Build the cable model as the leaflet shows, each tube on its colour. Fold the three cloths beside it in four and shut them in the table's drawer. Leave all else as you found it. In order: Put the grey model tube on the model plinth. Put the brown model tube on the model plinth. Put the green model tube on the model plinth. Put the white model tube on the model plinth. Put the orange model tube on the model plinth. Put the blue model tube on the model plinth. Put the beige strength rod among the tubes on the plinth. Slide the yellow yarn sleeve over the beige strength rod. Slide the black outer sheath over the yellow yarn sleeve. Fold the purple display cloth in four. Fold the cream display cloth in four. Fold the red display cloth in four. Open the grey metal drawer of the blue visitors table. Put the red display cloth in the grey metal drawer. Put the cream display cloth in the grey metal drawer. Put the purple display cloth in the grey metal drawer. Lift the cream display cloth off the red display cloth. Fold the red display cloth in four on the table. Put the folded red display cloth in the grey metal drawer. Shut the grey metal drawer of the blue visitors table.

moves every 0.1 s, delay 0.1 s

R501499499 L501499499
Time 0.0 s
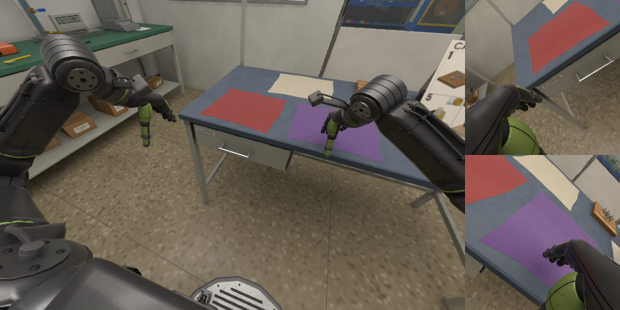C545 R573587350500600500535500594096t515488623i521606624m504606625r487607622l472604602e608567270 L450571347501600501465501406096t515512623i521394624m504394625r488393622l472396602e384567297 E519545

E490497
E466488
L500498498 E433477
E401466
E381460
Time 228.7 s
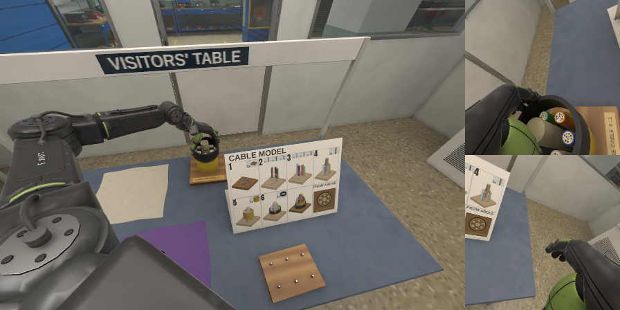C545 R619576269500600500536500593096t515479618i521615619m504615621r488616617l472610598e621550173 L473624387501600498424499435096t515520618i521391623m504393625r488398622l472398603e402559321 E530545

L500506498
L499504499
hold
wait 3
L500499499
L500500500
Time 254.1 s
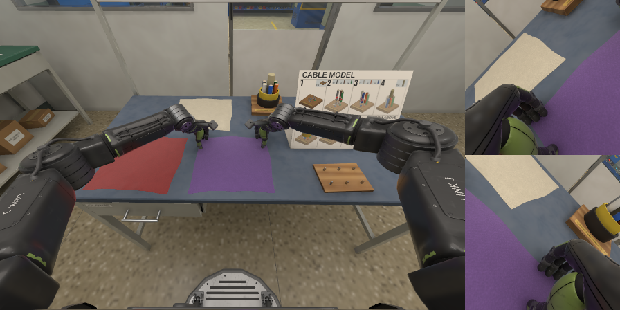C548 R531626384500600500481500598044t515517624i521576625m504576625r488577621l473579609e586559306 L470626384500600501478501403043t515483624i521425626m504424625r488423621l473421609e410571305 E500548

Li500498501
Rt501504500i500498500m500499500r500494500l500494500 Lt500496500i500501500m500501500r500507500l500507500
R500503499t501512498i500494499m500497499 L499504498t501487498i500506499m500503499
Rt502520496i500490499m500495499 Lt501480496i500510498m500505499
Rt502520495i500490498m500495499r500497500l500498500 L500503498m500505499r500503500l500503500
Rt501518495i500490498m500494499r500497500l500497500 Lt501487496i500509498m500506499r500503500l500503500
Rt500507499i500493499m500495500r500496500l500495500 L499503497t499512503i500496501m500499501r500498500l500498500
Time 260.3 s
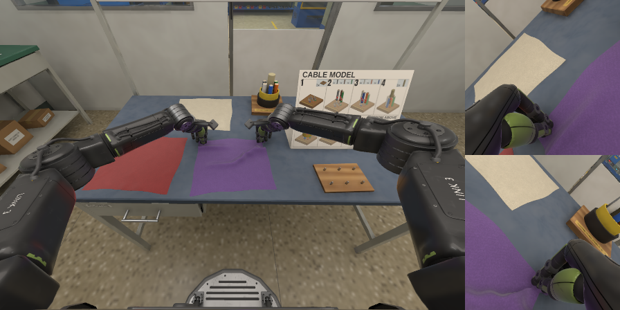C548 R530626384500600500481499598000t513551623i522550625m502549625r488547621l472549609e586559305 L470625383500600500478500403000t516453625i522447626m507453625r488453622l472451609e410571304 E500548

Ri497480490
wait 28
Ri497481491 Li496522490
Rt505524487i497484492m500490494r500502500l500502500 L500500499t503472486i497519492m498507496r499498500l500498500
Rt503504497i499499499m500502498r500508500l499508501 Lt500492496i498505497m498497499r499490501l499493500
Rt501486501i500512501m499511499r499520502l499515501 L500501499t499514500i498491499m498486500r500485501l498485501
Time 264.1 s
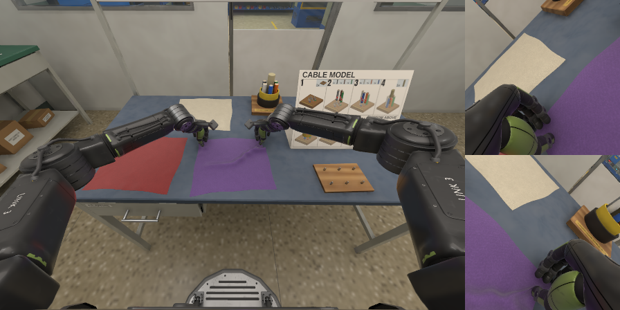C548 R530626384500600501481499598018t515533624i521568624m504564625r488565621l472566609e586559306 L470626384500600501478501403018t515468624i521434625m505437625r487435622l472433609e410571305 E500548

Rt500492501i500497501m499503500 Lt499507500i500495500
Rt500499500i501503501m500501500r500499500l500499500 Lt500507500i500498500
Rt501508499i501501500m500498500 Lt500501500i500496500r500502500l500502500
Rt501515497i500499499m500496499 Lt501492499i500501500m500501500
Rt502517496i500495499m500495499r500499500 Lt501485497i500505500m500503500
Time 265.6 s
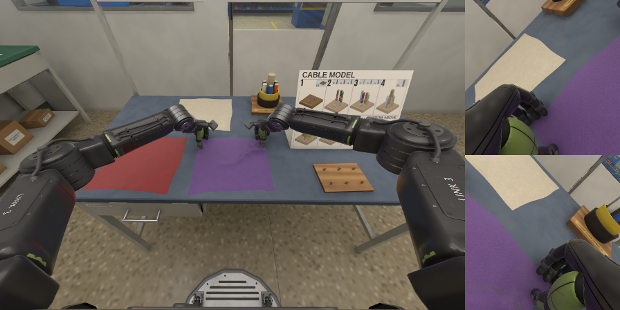C548 R530626384500600501481499598030t515527624i521573625m504570625r488571622l472574610e586559306 L470626384501600501477501403050t515483624i521420626m505417625r487423621l472421609e410571305 E500548

Rt500486500m500508500 Li500496500m499498500
R500500499t500490500i500501500m500502500r500502500 Lt500494500i500502500m499499500r500501500
Rm500499500 Lt501487499i500508500m499502500
Lt501482497i499512500m500504500
Rt500499500m500498500 Lt501484497m500505500
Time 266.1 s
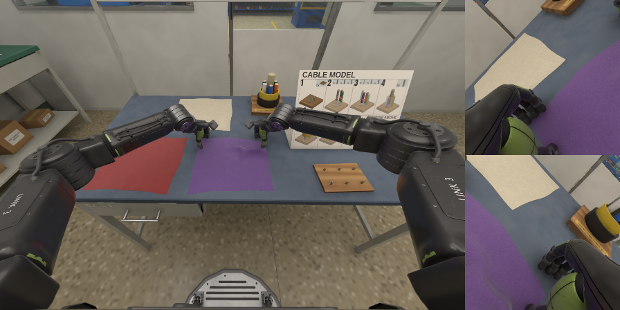C548 R530626384500600500481500598053t515511624i521578625m504579625r488578622l473580609e586559306 L470626383500600500478500403043t515476624i521419625m504417625r487422621l472420609e410571304 E500548

Rt500501500 Lt500492498i500507500m500505500r500502500l500502500
Lt499517503i500498501m500503501r500499500l500499500
Rt500503500 Ll500499500
Li500495500
Rt501504500
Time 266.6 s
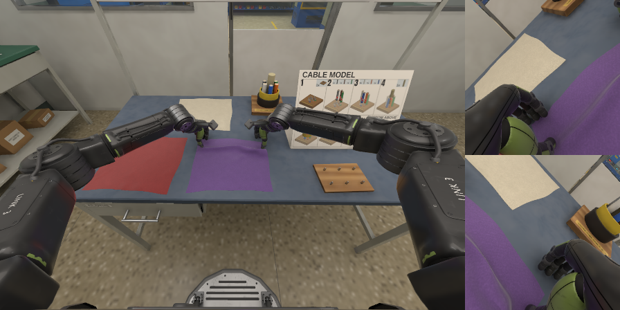C548 R530626384500600500481500598051t515512624i521578625m504577625r488578622l473580609e586559306 L470625384500600501477501403042t515480625i521424626m504422625r487422621l472420609e410571304 E500548

Rt501504500 Lt500503500i501497500
Rt501505500m500501500
Lt500503500i500501500
R500501499502500500500 L500502498501500500500m500499500
R500502499504500501500t500503500 L500502498502500500500t500503500
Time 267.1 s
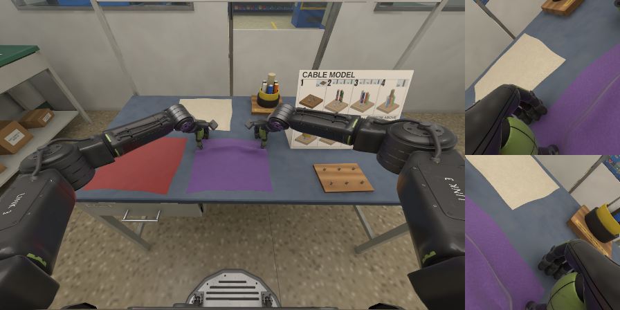C548 R530626384500600501481499598048t515515624i521578625m504578625r488578622l473580609e587559305 L470625384500600502477502403046t515483624i521422625m504423625r487422621l472420609e410571304 E500548

Rt500503501 L500503498
L500504499501500500500
Lt501503500
R501504500 Lt501503500
hold
hold
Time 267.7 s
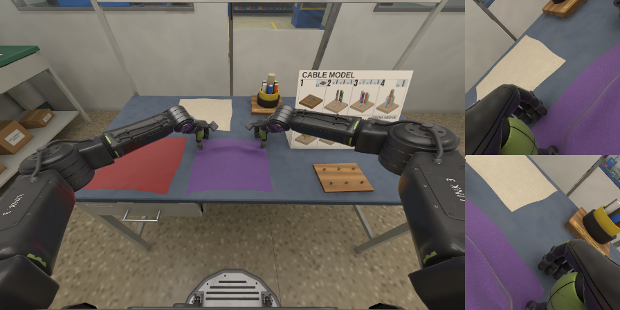C548 R530626384499600503481497598047t515516625i521578625m504578625r488578622l473580609e587560306 L470626384500600503477503403047t515484624i521422625m504422625r487422621l472420609e409572305 E500548

hold
R501503499
Rt501503499
Lt502503500
Rt501502499
Lt502502501
hold
Rt500501500
hold
R500503500500500499500t500500501 L499504499499500500500
R500503500499501499500
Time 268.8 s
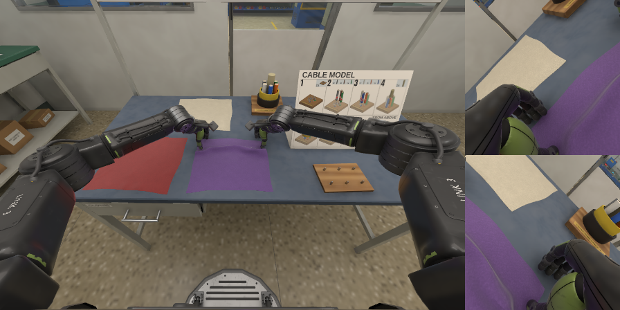C548 R530626384499600503481497598047t515517624i521578625m504578625r488578622l473580609e587560306 L470625384500600502477502403047t515484624i521422625m504422625r487422621l472420609e410571305 E500548

R500503500498501499500 L500504499498500500500
R501504500498500499500t501500500 L500504498498499500500
hold
R501503499500500500500 L500504498499500501500
R500503499
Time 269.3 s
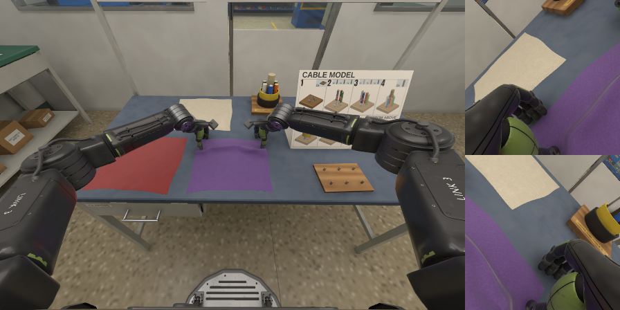C548 R530626385500600500481500598047t515517624i521578625m504578625r488578622l473580609e586559306 L470626384500600500478500402048t516485625i521422625m504422625r487422621l472420609e410571305 E500548

Rt500499500 L500505498t500501500
R500504499i500499500
L500505498499500500500
Lt499500500i500501501
Ri500499501
Rt500500501
Lt500499500
Ri501500500 Li501500500
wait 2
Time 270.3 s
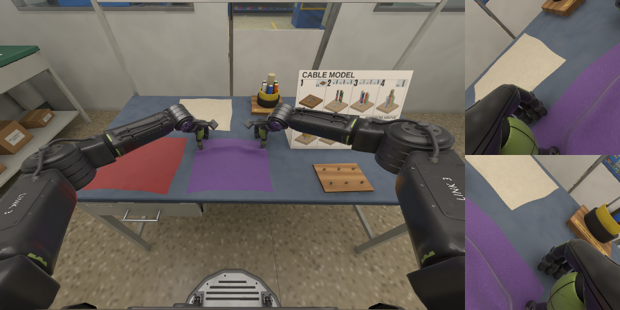C548 R530626385500600500481500598047t515516625i521577626m504578625r488578622l473580609e586559306 L470626384501600501478501402048t515485625i521422626m504422625r487422621l472420609e410571305 E500548

Rt500499500 L500505498499500501500
L500505498500500500500t499499500
hold
Ri500501500 L500505498501500500500
hold
Ri499501500 Lt500498500
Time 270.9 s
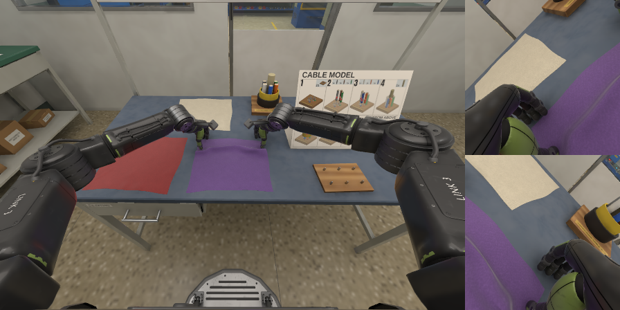C548 R530626385500600500481500598047t515516625i522577626m504578625r488578622l473580609e586559306 L470625384501600502478502402048t514485625i522422626m504422625r487422621l472420609e410572305 E500548

L499504499
hold
Rt500499500 L499504499i499500500
Lt501499499
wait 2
Rt500499500 Lt501499500i500500499
Rt500502500i500498500m500497500r500497500l500497500 Lt500497501i500502500m500503500r500503500l500503500
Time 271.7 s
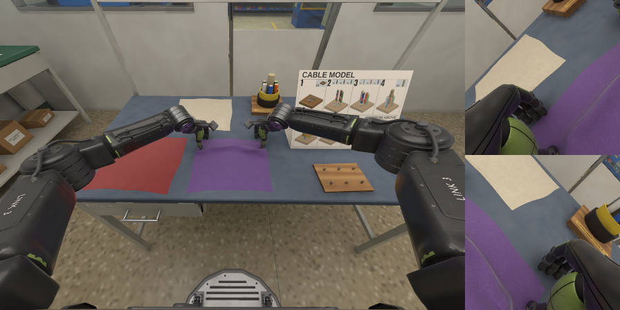C548 R530626385500600500481500598047t515516624i521577625m504578625r488578622l473580609e586559306 L470626384501600502478502403047t515484623i521422625m504422625r487422621l472420609e410572305 E500548

Rt500504500m500499500r500494500l500494500 Lt500495501i500503500m500501500r500506500l500506500
Rt501510499i500495499m500498500 L500504499t501489499i500506499m500503499
Rt501515498i500492499m500497500r500496500l500496500 Lt501482497i500510498m500504499r500505500l500505500
Rt501515497i500492499m500496499r500498500l500498500 Lt501483497m500505499r500504500l500503500
Rt501512498i500493499m500496499r500497500l500497500 Lt501488498i500507500m500505500r500504500l500503500
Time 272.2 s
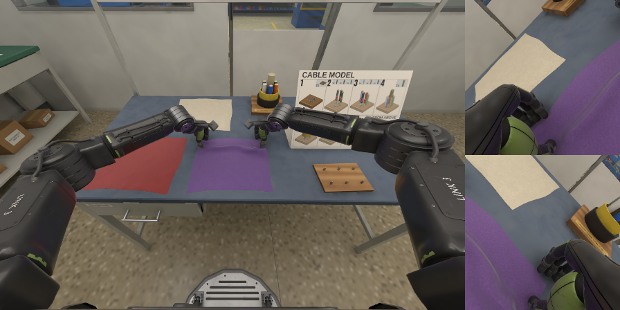C548 R530626385500600500481500598029t515528623i521571625m504574625r488572622l473574609e586560306 L470626384501600502478502402025t516469622i521432624m504427624r487429622l472427609e410572305 E500548

Rt501510498i500492499m500495499r500496500l500496500 L500503499501500500500t501492499i500505500m500505500r500504500l500504500
Rt501507499m500495500r500496500l500496500 L499504497i500505500m500505500r500504500l500505500
Rt500506499i500493499m500495500r500496500l500496500 L499504497i500504500m500505500r500505500l500505500
R501503497t500505499i500495499m500496500r500496500l500496500 Lt500497500i500504500m500504500r500505500l500505500
R500504498t500504499i500495500m500496500r500496500l500496500 Lt500495499i500505500m500504500r500504500l501504500
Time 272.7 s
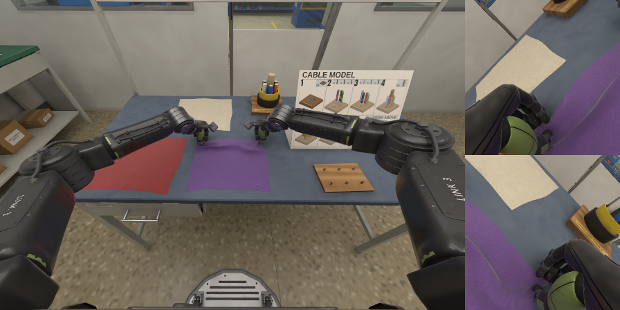C548 R530627385500600501481499598011t516539621i521562623m504567624r488566622l473568609e586560306 L470626384501600503478504403010t517461621i521439624m504434624r487436622l472433609e409572304 E500548

Rt500504499i500496500m500496500r500496500l500496500 Lm500504500r500503500l501504500
Ri500496500l500497500 Li500503500r500503500l500503500
Rm500497500r500497500l500497500 Lt499501500i500501500m500502500r500503500l500503500
Rt500499501i500498500r500497500l500497500 Lt499504501r500503500l500503500
Rt499496502i500500501m500499501 Lt499505502i500499501
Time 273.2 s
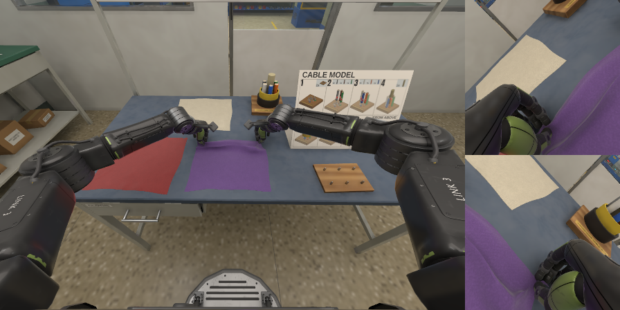C548 R530627385500600501481499598003t516543620i521559623m504562624r488561622l472563609e586560306 L470626384501600503478504403006t516460621i521442624m504438624r487441622l472439609e409572304 E500548

Rt499494503i500501501m500500501r500498500l500498500 Lt499506502i500498501m500500501
Rt499494502r500498500l500498500 Lt499505502i500497501m500499501
Rt499495502 Lt500505502r500501500
Rt499487503i500507502m500503501r500506500l500506500
Rt499486503i501508502 Lt500505502
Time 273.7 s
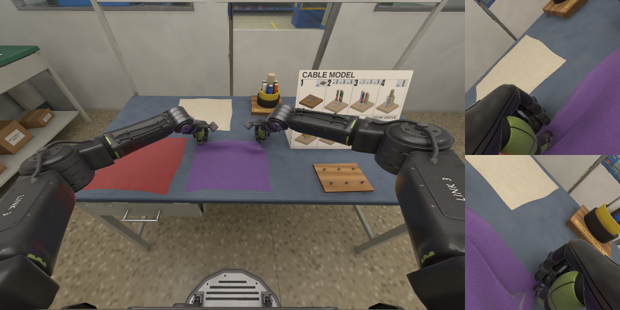C548 R530627385500600501481499598008t516538622i521559624m504563625r488559622l472561609e586560306 L470626384501600503478503403009t516463622i521440624m504438625r487442622l473440609e409572304 E500548

Rt499484503i501509502m500504501 Li500499501l500501500
R501505498t499486502i501507501m500501500 Lt499506502
Rt500488502i500506501
Rt500490502m500499500 Lm500501500r500501500
hold
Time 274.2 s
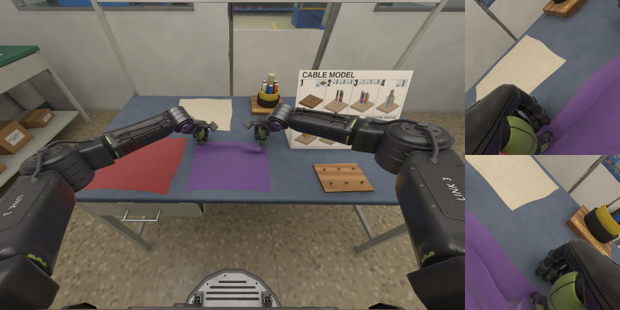C548 R530626385500600500481499598024t515527624i521567626m504565625r488565622l472567609e586560306 L470626384501600503478503403010t516463623i521440625m504437625r487443622l472441609e410572304 E500548

Ri500501500 Ll500501500
hold
Rt499494501i500499500
R501506497501500500500t500501500i500498500m500499500r500495500l500495500
R501505497t501510498i500493498m500497499 L499504498500500500500r500498500l500497500
R501504498501500500500t501516496i499491498m500496499 L499503498501500500500t500501501i501500500r500499500l500499500
R501503499502500500500t502522493i499489497m500494498 Lt501493498i500505499m500502499r500501500
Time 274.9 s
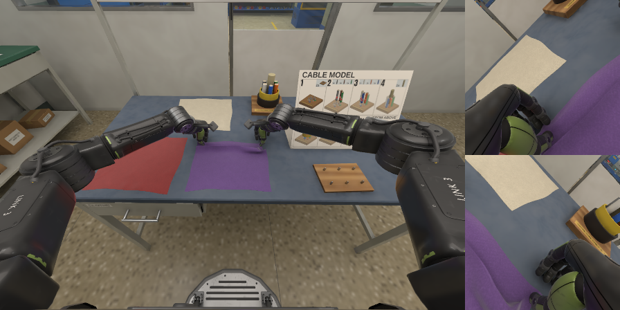C548 R530626385500600501481499598018t515531624i521564625m504563625r488561622l472563609e586560306 L470626384502600504478504403009t516463623i521440625m504438625r487442621l472441609e409572304 E500548

Rt499499502i500498501m500496501r500495500l500496500 Lt501485494i500509497m500505498r500501500l500501500
R500501499502500500500t499493504i501500502m500497501l500496500 L500503498501500500500t502482493i499510496m500506498r500501500l500501500
Rt499492504i501501502m500497501r500495500l500495500 L500502498r500501500l500501500
R501502498501500500500t500498502i500497500m500495500r500495500l501495500
R501503498501500500500t500500502i500494500m500495500r500495500l500495500 L500502498501500500500l500501500
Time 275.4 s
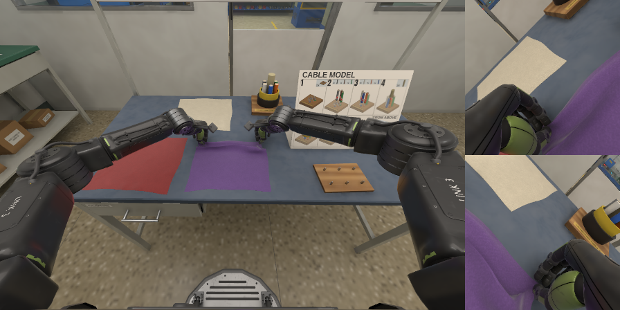C548 R530626385500600504481496598003t515540623i521559626m504557625r488555622l472557609e587560305 L470626384502600505478505403000t516456621i521443624m504442624r487444622l472442609e408573303 E500548

R501503498501500500500t500500501m500495500r500495500l500495500 Li500509497r500501500
R501503498501500500500t500502501i500495500m500495500r500494500l500495500 Lm500503499
Rt500503501i500494500m500495500l501495500 Ll500501500
Ri500494499m500495500
Rt500505500i500494499 Lt501488495i499510497
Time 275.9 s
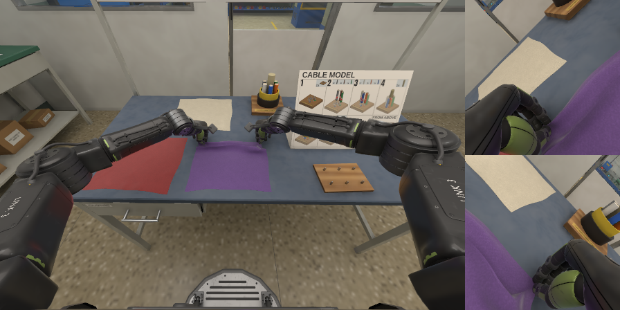C548 R530626384499600506481494598000t515542625i522553626m504550626r488547622l472550609e588560305 L470626384502600506478507403000t516456621i521443624m504443623r487445622l472443609e408573303 E500548

Rt500505498m500498499
Rt501515494i498490496m500495497 Lr500501500
Rt502525490i498485494m501492496 Lm500503500l500501500
Rt503527489i498484493m501492496
Lt501487495m500503499
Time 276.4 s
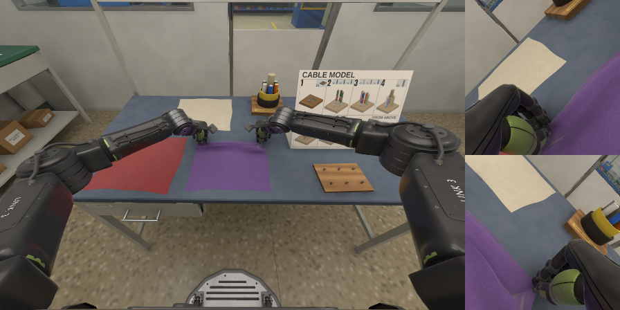C548 R530626384499600506481494598000t515545625i523549625m504548626r488547622l473549609e588560305 L470626384502600506478507403000t516456621i521443624m504443624r487446622l472444609e408573303 E500548

Li499511497r500501500
Lm501503499
Lt501486494l501501500
Li500511496m501504499r500501500
L499503499i500512496l500502500
Lr500501500
Lt501485494m500504498
Lr500501500
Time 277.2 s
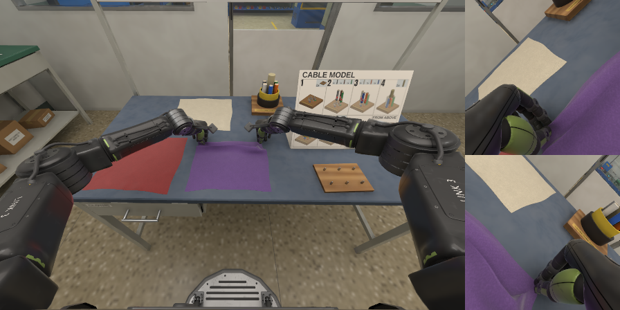C548 R530626385499600506481494598000t513544625i517550625m504548626r488547622l473549609e588560305 L470626384502600507478507403000t516456622i521444625m504445624r487448622l472446609e408573303 E500548

Lt501484493m500504498
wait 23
R503503501 L499503501
R504503503 L499502503
R504502505 L500502505
R504502506 L500502505
R504502507 L499501505
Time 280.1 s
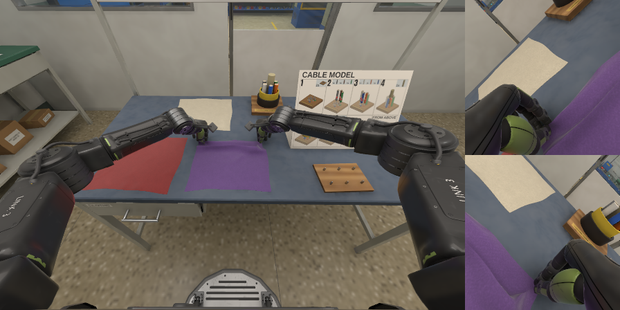C548 R530626386499600506481494598000t513543625i517550625m504548626r488547622l473549609e587560306 L470626386502600506478507403000t516455622i522443625m504445624r487448622l472446609e410573304 E500548

R504502506 L498501505
R505501506 L498501506
R505501506 L498501506
R504501506t505527489 L498500505
R503500506 L499500505
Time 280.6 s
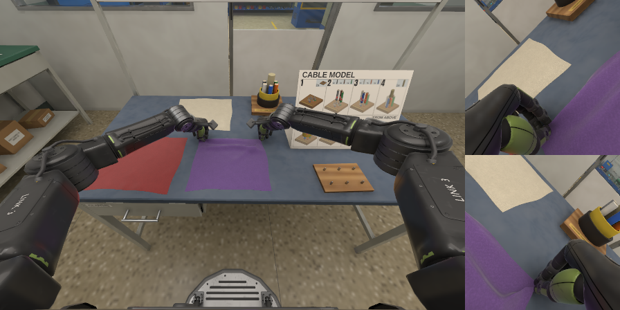C548 R532626390499600505481495598000t513543625i517550625m504548626r488547622l473549609e585561306 L470626388502600506478506403000t516455622i522443625m504445624r487448622l472446609e411572305 E500548

R503500506 L500500506
R503500506 L500500506
R502500504
hold
hold
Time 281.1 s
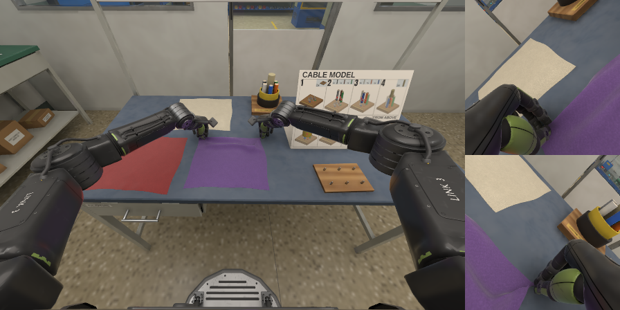C548 R533626392500600505481495598000t513543625i517550625m504548626r488547622l473549609e584561306 L470626391502600506478506403000t516455622i522443625m504445624r487448622l472446609e413572306 E500548

Ri502485494
hold
R500499499
R500497499t504521491i501488495m500495497r500502500l499502500
R499495500t503511496i501494498m500498498r500503500l500503500
R499490499t502492500i501502499m500508501r500509500l499509500
R499486498t501495500i500502500m501504500r500505500l500505500
R497487496t501485500i500512500m500512500r500515501l500514500
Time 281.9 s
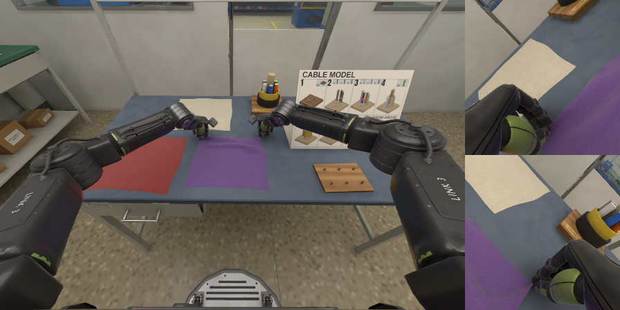C548 R533624392500600506481494598000t514542625i521552626m504551626r488552622l472554609e585560306 L470625391502600506478506403000t516455622i522443625m504445624r487448622l472446609e413572305 E500548

R493491492499501500500t501495500i500504500m500504499r500502500l500503500
R491494490t501488500i500514500m500511499r500512500l500510500
R491496489499500500500t500498500i500503500m500503500r500502499l500502500
R491498489498500500500t500488500i500513500m500513500r500514499l500512500
R490498489t500498500i500503500m500504501r500503500l500503500
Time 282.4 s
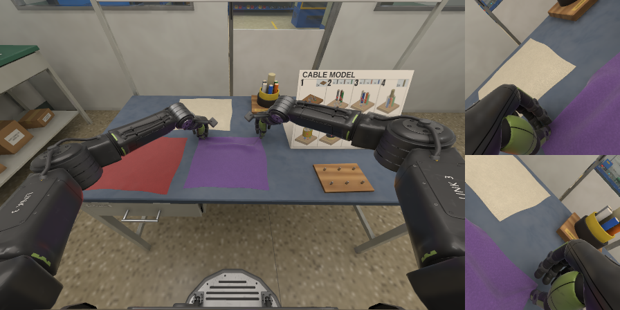C548 R529620388500600504481496598018t515531625i521564626m504562625r488564622l472564609e585558306 L470625391502600506478506403000t516455622i522443625m504445624r487448622l472446609e413572305 E500548

R490499489t500487500i500512500m500513500r500513500l500513500
R492501488499500500500t500490500i500509500m500510500r500509500l501511500
R495506490
R497510492
R498510495l500501500
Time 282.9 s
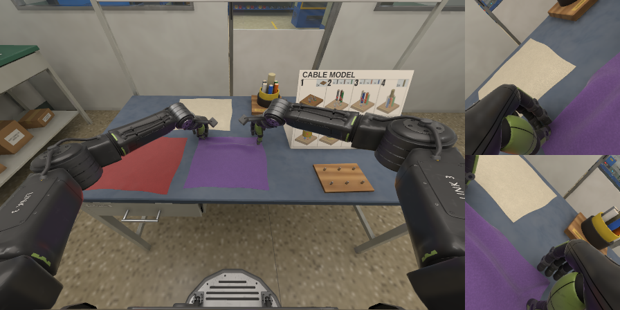C548 R525622383500600502482498598046t515517625i521577626m504577625r488578622l473580609e585559306 L470626391502600506478506403000t516455622i522443625m504445624r487448622l472446609e413572306 E500548

R499507498
hold
R500501499
hold
hold
hold
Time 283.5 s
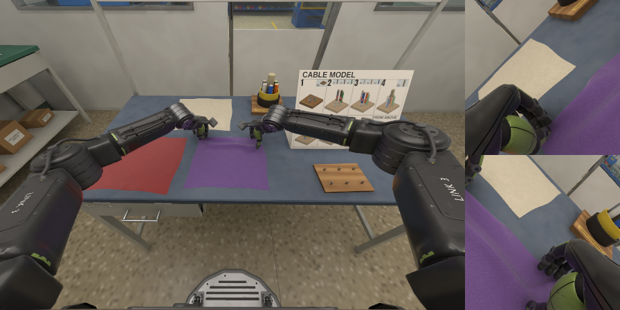C548 R525625382500600502482498598047t515516625i521578626m504578625r488578622l473580609e585560306 L470626391502600506478506403000t516455622i522443625m504445624r487448622l472446609e413572306 E500548

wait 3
R500501499
R500502499
R500503499
R500503500
R500504499
R500505499
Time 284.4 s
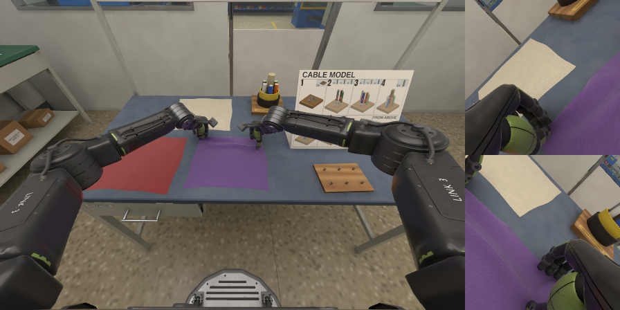C548 R525626383499600502482498598048t515515625i521578626m504578625r488578622l473580609e585561306 L470626391502600506478506403000t516455622i522443625m504445624r487448622l472446609e413572306 E500548

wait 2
Rt501501500
hold
R501504498
Rt502502500
R501504499
hold
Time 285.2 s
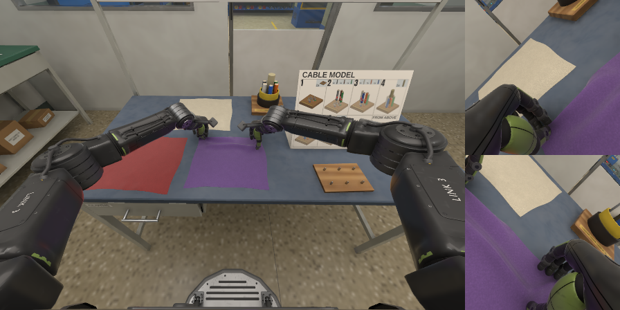C548 R525626383500600502482498598048t515515624i521578626m504578625r488578622l473580609e584561306 L470626391502600506478506403000t516455622i522443625m504445624r487448622l472446609e413572306 E500548

hold
R500504499500500500500
hold
R501504499500500500500
Rt502502500
Ri499500499
Rt501503499
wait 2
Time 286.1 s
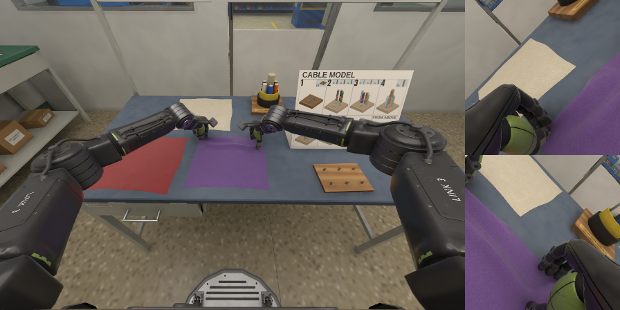C548 R525626383499600501482499598046t515516624i521578625m504578625r488578622l473580609e584561306 L470626391502600506478506403000t516455622i522443625m504445624r487448622l472446609e413572306 E500548

R500504498t501502500
hold
Rt501501501
hold
Rt501500501
hold
Rt500502500i501497500m500497500r500498500l500497500
Rt500506499m500498499r500495500l500494500
Rt501514498i500493500m500496499r500495500
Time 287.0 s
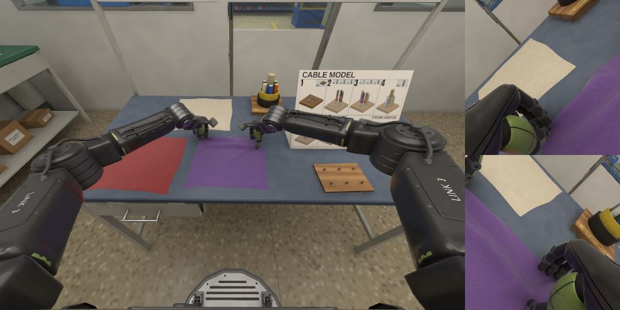C548 R525626383499600501482499598044t515518624i521576625m504577625r488577622l472579609e584561307 L470626391502600506478506403000t516455622i522443625m504445624r487448622l472446609e413572306 E500548

Rt502523496i499490499m500495499r500495500l500496500
Rt502521495i499490498m500494499l500497500
Rt501515496i500490498m500493499r500495500l500496500
Rt500509498i500492499m500493500r500494500l500494500
R501503498500500500500t500505499m500495500l500495500
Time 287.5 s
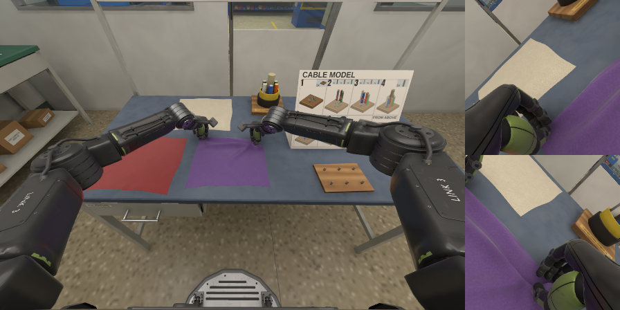C548 R525627383499600502482498598009t517542619i521564623m504568623r488570622l472572609e584561306 L470626391502600506478506403000t516455622i522443625m504445624r487448622l472446609e413572306 E500548

Rt500504499i500495499m500495500r500495500l500495500
R501503498500500500500t500504499i500496499m500496500r500495500l500495500
R501504498i500496499
R501504498500500500500t500503500i500496500m500498501r500497500l500497500
R501504498500500500500t500504499i500496500m500498501r500497500l500497500
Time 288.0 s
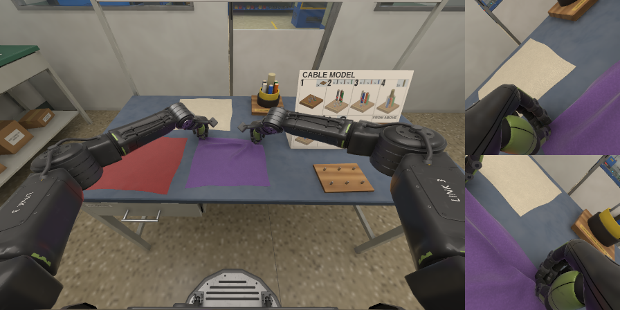C548 R525627383499600503482497598000t517547618i521558622m504561623r488562622l472564609e585562306 L470626391502600506478506403000t516455622i522443625m504445624r487448622l472446609e413572306 E500548

R501504497500500500500i500495499m500498500
R501505497500500500500t501506498i500495499m500497500r500497500l500497500
R501505497500500500500t501506498i500494499m500497500r500497500l500497500
R501505497500500500500
R501505497500500500500t501507497i499493498m500498500r500498500
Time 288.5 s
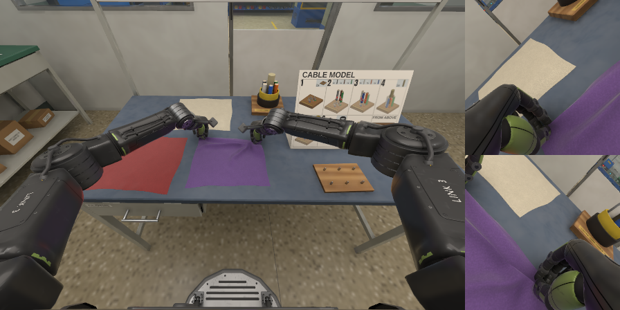C548 R525627383498600505481495598000t516548619i521557623m504557623r488558622l472559609e586562306 L470626391502600506478506403000t516455622i522443625m504445624r487448622l472446609e413572306 E500548

R500505497500500500500t501508497m500498500r500498500l500498500
Ri499492498
R501505497500500499500i500492498m500498500r500498500
Rt501508497l501499500
Rt502509496i500491497m500498499r500498500l501498500
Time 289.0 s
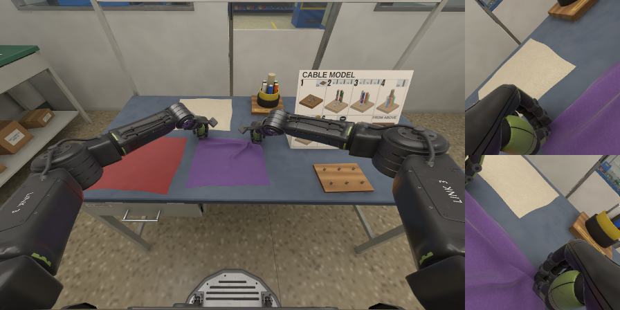C548 R525627383498600507481493598000t516548620i521556624m504555623r488555622l472557609e586562306 L470626391502600506478506403000t516455622i522443625m504445624r487448622l472446609e413572306 E500548

hold
Rm500498499
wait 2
R501504497 L500499499
R501502497 L500497498
R501499497 L500494497
R500495497 L501491496
